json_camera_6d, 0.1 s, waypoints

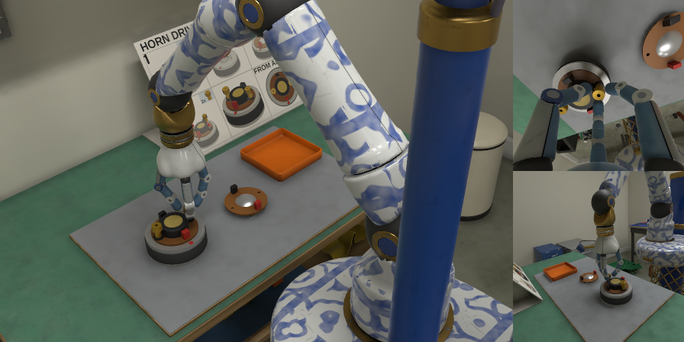R -133 66 1188, 5 81 58, 96 11 -24, 24, tips 0 -20 147, 17 10 146, -18 10 147. Base. Camera 834, -5 -81 -59
{"arm": {"position": [-0.133, 0.066, 1.188], "rotation": [0.264, -0.572, 0.777, 0.963, 0.113, -0.244], "gripper": 0.024, "thumb": [0.000, -0.020, 0.147], "index": [0.017, 0.010, 0.146], "middle": [-0.018, 0.010, 0.147]}, "base": [0.000, 0.000, 0.000]}

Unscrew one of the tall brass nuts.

{"arm": {"position": [-0.133, 0.066, 1.189], "rotation": [0.250, -0.573, 0.780, 0.967, 0.107, -0.231], "gripper": 0.014, "thumb": [0.000, -0.015, 0.147], "index": [0.013, 0.008, 0.146], "middle": [-0.013, 0.008, 0.147]}, "base": [0.000, 0.000, 0.001]}
